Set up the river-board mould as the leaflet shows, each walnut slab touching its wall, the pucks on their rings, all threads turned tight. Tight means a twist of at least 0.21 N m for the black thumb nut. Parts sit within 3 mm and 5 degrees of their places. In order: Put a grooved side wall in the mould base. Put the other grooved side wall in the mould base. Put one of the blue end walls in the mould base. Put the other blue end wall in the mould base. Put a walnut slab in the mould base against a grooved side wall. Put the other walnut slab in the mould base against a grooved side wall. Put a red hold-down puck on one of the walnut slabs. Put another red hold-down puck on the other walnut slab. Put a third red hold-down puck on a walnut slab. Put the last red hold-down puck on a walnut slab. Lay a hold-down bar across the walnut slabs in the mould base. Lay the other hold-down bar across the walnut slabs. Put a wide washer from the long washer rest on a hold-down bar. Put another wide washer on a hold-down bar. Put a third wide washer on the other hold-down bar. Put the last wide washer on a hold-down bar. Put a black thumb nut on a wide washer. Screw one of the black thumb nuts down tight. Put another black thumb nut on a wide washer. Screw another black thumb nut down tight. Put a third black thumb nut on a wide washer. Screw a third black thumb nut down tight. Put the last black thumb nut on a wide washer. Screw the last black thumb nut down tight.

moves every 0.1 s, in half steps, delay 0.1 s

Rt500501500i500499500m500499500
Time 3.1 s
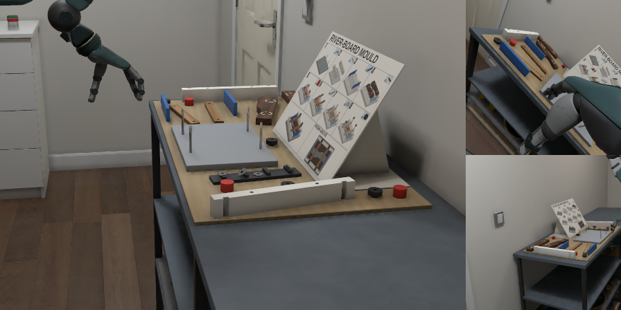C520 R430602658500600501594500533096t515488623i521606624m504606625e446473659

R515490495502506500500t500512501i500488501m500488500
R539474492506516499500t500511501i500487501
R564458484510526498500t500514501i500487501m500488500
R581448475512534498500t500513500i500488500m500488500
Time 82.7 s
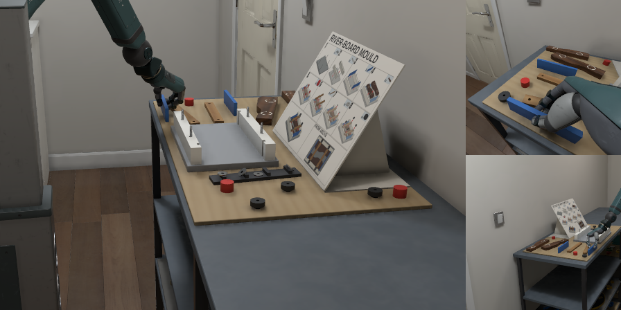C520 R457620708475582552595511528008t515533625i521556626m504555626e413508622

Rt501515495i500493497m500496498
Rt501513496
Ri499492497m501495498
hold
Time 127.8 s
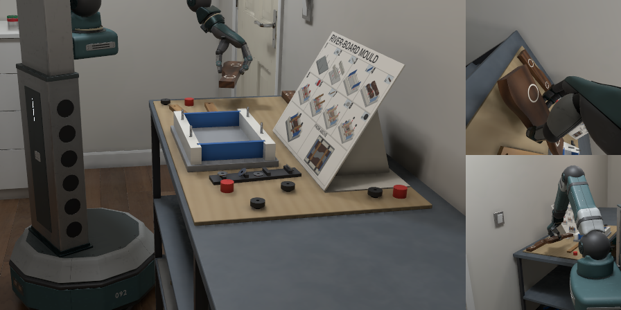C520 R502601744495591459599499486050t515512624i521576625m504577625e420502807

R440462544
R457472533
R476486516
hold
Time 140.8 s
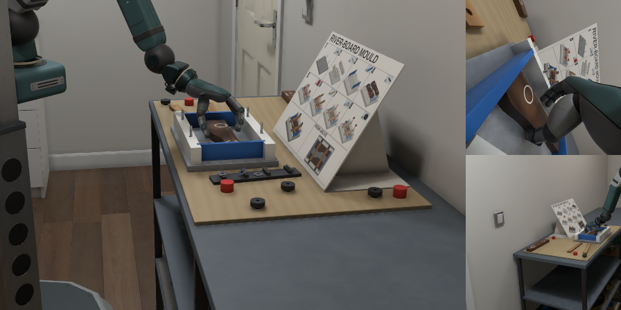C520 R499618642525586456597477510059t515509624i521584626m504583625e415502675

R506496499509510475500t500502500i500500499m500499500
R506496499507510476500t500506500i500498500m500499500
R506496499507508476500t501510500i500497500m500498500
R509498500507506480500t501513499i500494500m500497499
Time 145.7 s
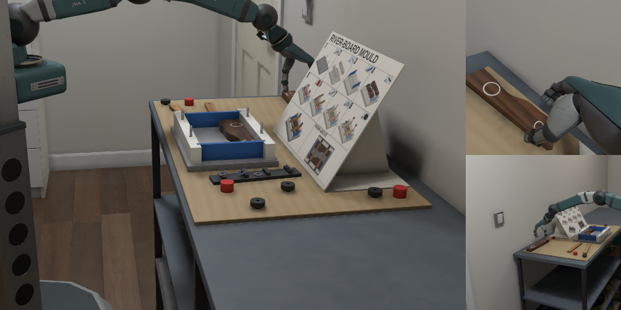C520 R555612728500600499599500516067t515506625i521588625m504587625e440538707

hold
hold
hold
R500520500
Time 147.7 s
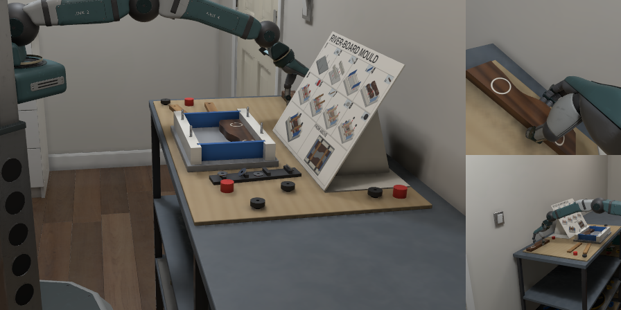C520 R556624731501600500599499516052t515511625i521577625m504579626e443550709

Rt500500499i500500501m500499499
Rt500506499i500497499m500496499
Rt501512499i500495498m500494499
Rt501514499i500492498m500495499
hold
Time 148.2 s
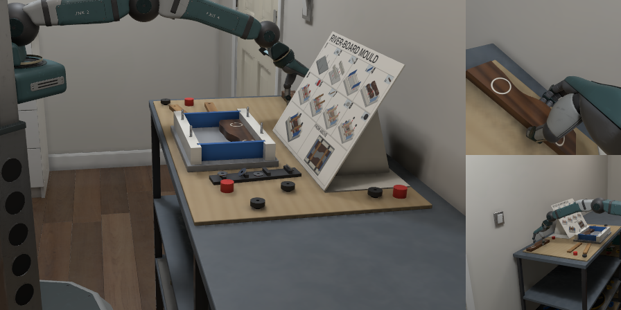C520 R556624731501600500599499516050t515512624i521576625m504579625e443550709

Rt501514499i500491499m500494499
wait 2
R500484500
R500468500
R499452498
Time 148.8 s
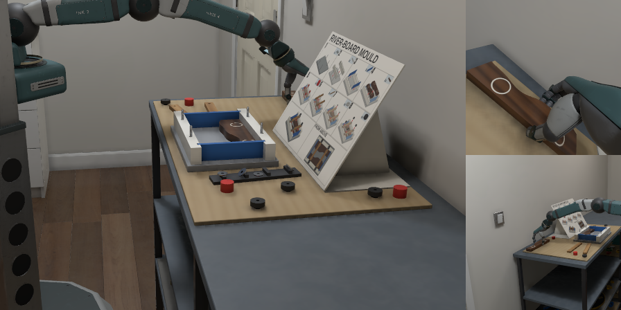C520 R556622731500600500599499516049t516513624i521575625m504578625e443550709

R495442496
R493428492
R492418490
R493426492500500500500
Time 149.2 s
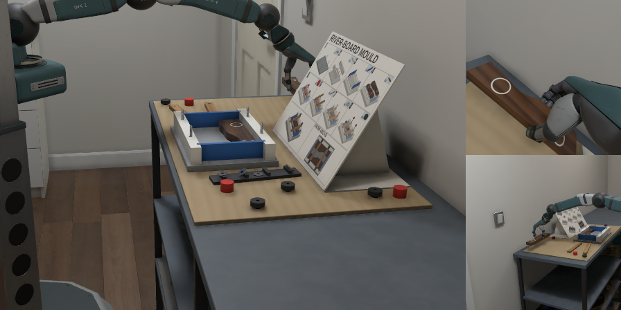C520 R555609730501600500599499515049t516512624i521575625m504578625e441542709

R494446494
R496472497
hold
R500498500
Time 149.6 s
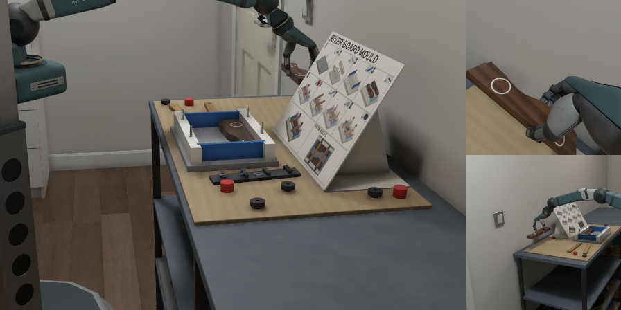C520 R554600729501600500599499515049t516512624i521575625m504578625e439536708

hold
hold
B499500504
B498500512
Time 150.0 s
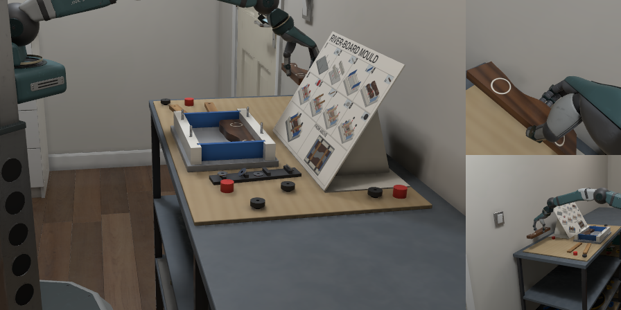C520 R554600729501600500599499515049t516512624i521575625m504578625e439536708

B497500522
R499498503 B496500531
B494500540
R499498503 B492500548
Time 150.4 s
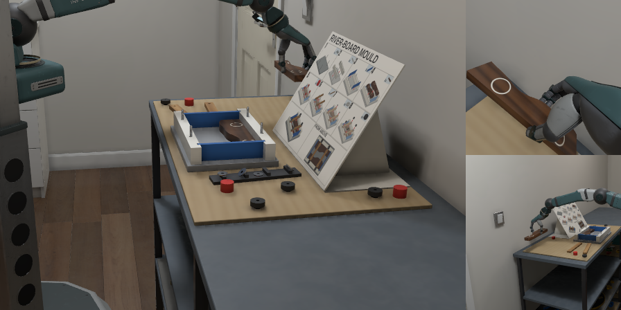C520 R550600742501600500598499522049t516512624i521575625m504578625e437536712

B491500555
R498498501 B491499561
B490499568
R499498502 B489499573
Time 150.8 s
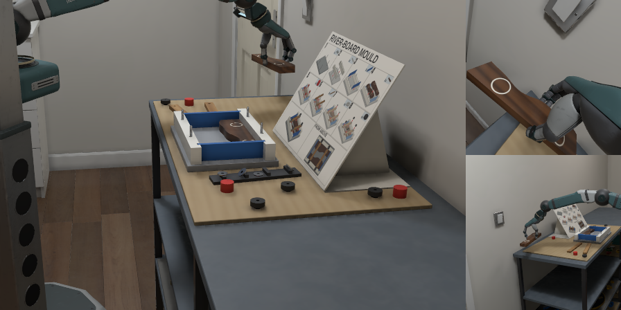C520 R536600771501600500593499538049t516512624i521575625m504578625e430536722

B488499577
R498498500 B488499580
B487499584
B487499585
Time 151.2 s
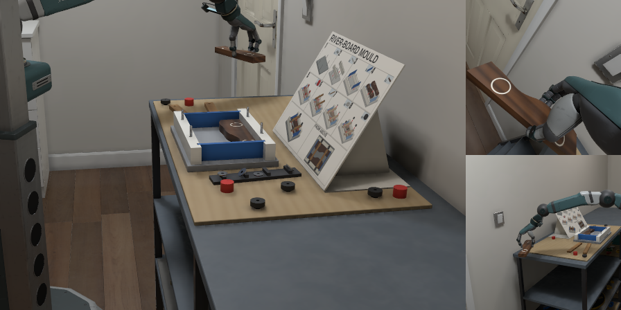C520 R509600806501600500582499558049t516513624i521575625m504578625e417536734

B487499586
B487499585
B487499585
Rt499514498m501494499 B487499583
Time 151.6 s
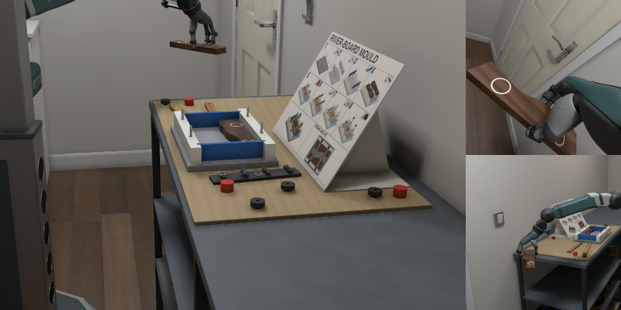C520 R472600836500600500565499576049t516513624i521575625m504578625e400536744

B488499579
B489499575
B490499570
B490499564
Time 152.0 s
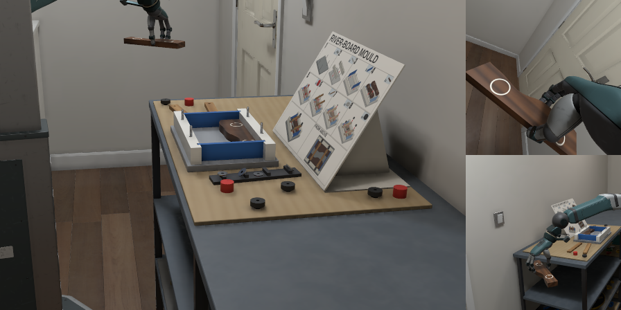C520 R432600855500600501546499589049t514512624i522575625m505578625e383536749

B491499557
R501498498t501514499i499492499 B492499549
B494499542
B495499534
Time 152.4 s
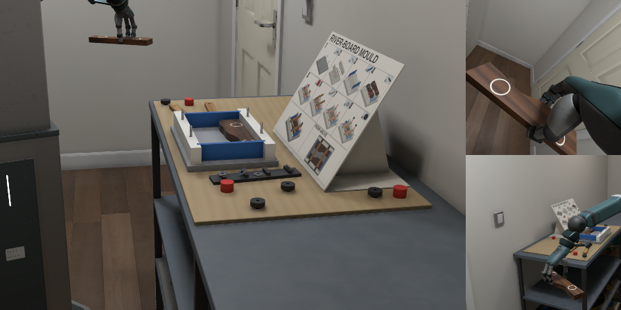C520 R402600862500600501532499595049t515512624i521575625m505578625e369536750

R500500500 B497499525
R502500501 B498499516
R503498500 B499499507
B495499498
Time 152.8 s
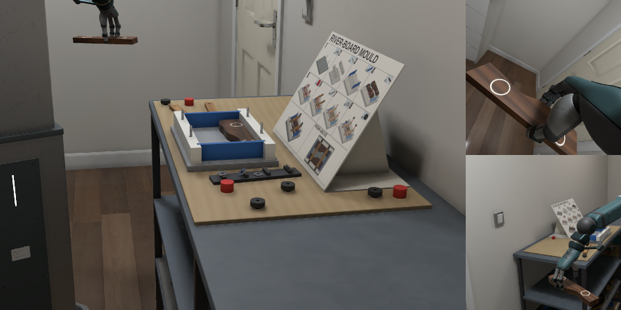C520 R390600864500600501526499597049t515512625i521575625m505578625e363536750

B486500487
Rt502514498 B474500474
R505498496 B463501461
R505498496 B454502451
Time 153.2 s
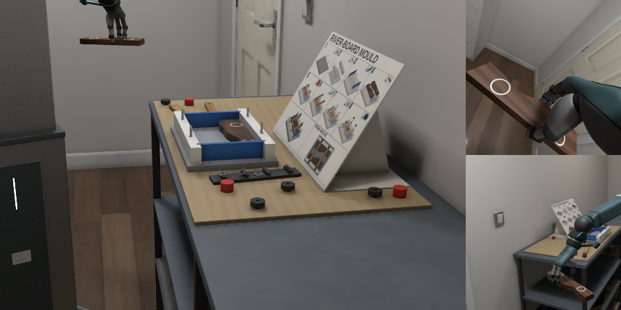C520 R401600856501600500529499596049t515512624i521575625m505578625e368536745

B446503443
R501496498 B439504437
B434504433
B431505431
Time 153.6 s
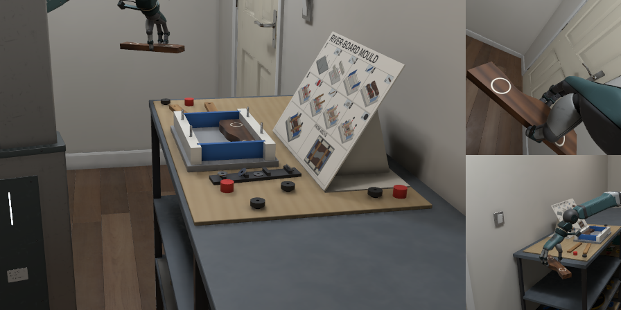C520 R444600825501600500544499590049t516513624i521575626m505578625e391536723

B429505430
B430505431
B432505435
B437505439
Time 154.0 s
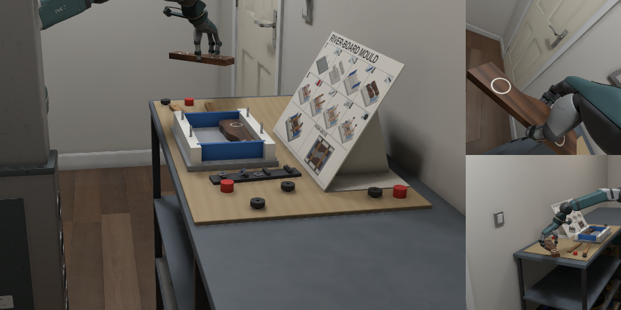C520 R488600778501600500561499579049t516513624i521575626m505578625e416536688

R498498500500500500500 B443504446
B450503454
R498498502 B459502464
B470502473
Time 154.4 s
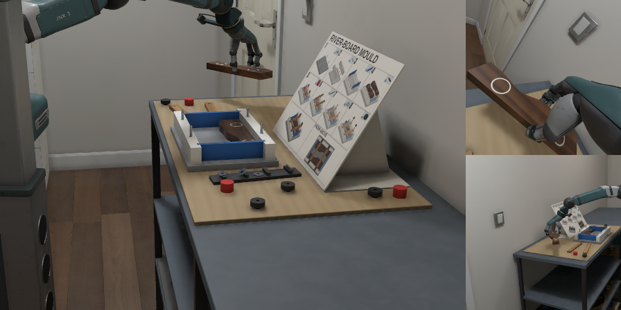C520 R515600734501600500573499569049t516513624i521575625m505578625e431536655

R498502504 B481501483
R498502506 B492501493
hold
hold
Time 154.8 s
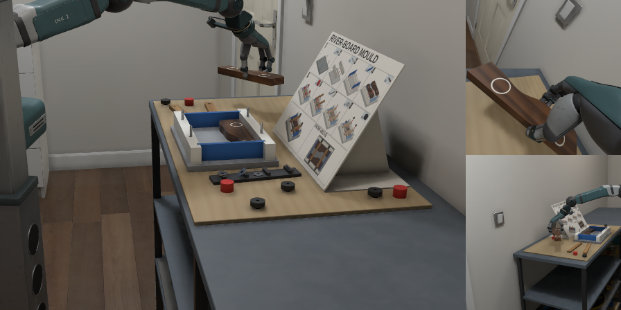C520 R520600722501600501575499566049t516513624i521575625m505578625e435536642

Rt499514498
hold
hold
hold
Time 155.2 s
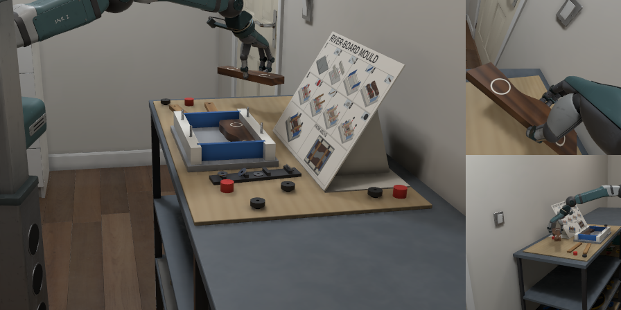C520 R521600722501600500575499566049t515512624i521575625m505578625e435536643

R511514481500504500500 B500500500
R527530458500508500500
R538544438500512500500
R543550429502514500500
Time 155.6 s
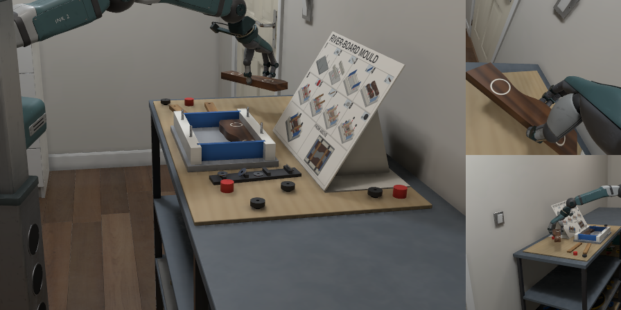C520 R524604717501600500578499563049t515512624i521575625m505578625e436536641

R539552426502514500500
R536550430500512502500
R525546451500508502500t501514499m499494499
R514538473500506500500
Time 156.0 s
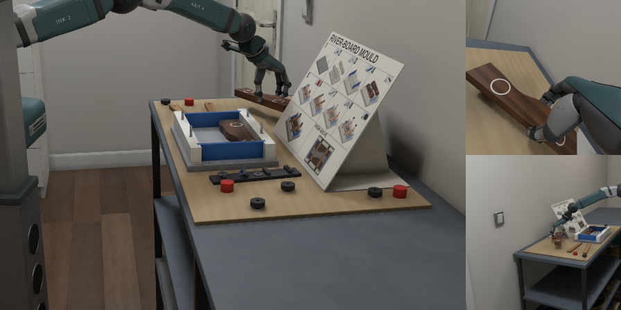C520 R532615703500600501583500556049t515512624i521575625m505578625e440535636

R505520488
hold
R500500500
R500500500
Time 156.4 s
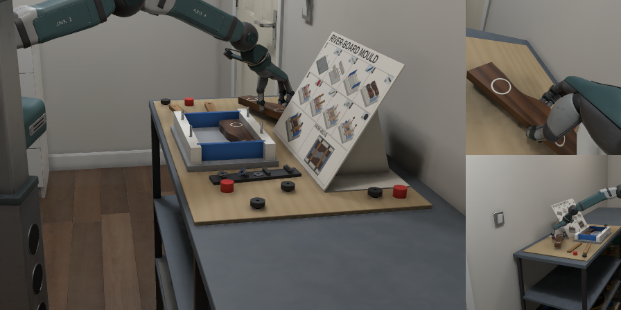C520 R533619701500600501584499554049t515512624i521575625m503578625e441537635

hold
R498502500
R498508502
R500514502
R500516500
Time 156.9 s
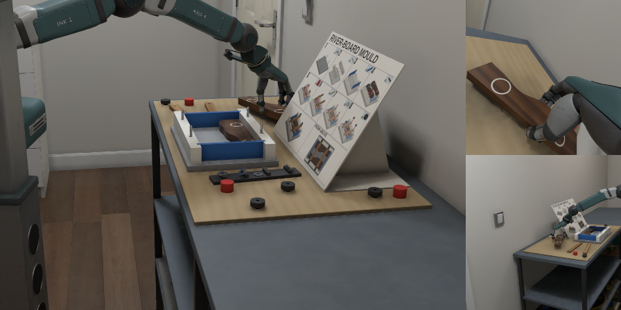C520 R533620701500600501584499554049t515512624i521575625m503578625e441538635

R500516500
R500516500500500500500
hold
hold
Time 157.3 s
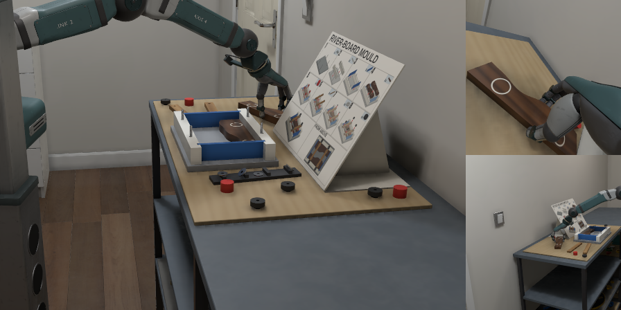C520 R533624701500600501584499554049t515512624i521575625m503578625e442540635

R498502500
hold
Rt500511499i500494499m501496499
Rt500504500i500498500m500499500
R500502500t500499500i500501500m500501500
Rt500497500i500503500m500503500
Rt500495500i500505500m500505500
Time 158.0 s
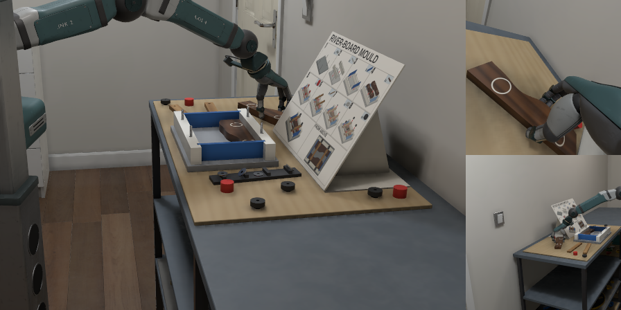C520 R533624701500600501584499554052t515511624i521576626m504579625e442540635

Rt500493500i500511500m500508500
Rt500497500i500509500m500505500
Ri500505500
Rt500502500
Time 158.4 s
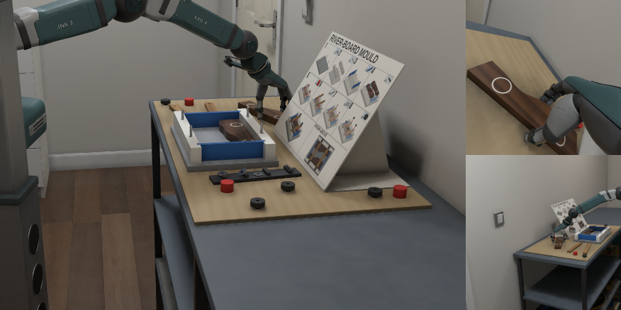C520 R533624701500600501584500554066t515506624i521586626m504586625e442540635

hold
Rt500501500
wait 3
R500496500
R500478500
R500454500
R500426500
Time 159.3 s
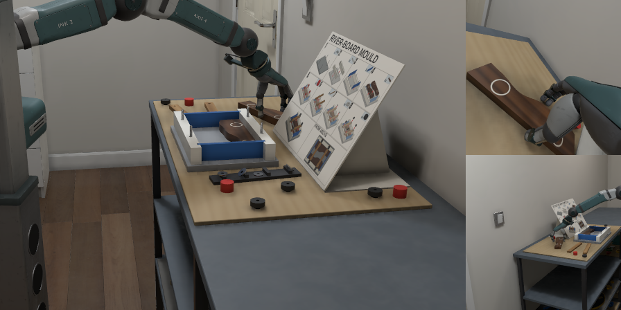C520 R533621701500600501584499554064t515507624i521586626m504586625e442539635

R498412500
R500416500
R500434500
R500462500
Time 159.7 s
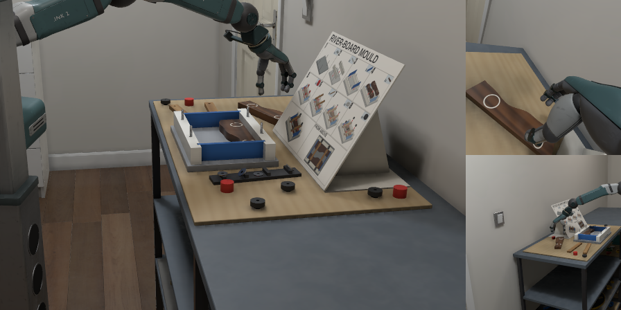C520 R533605701500600501584499554064t515507624i521586626m504586625e440532634

hold
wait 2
R500500500
R500504500t500497500i500502500m500503500
R500524496504508504500
